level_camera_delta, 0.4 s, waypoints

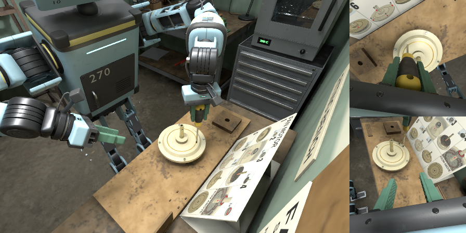R -170 406 344, 73 63 28, 57 -34 -75, 46. L 74 456 469, 1 100 0, -99 1 -15, 31. Base. Camera 694, -1 69 72, 100 2 0

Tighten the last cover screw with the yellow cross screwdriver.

R500500500 L467501460499393500469 B500500500
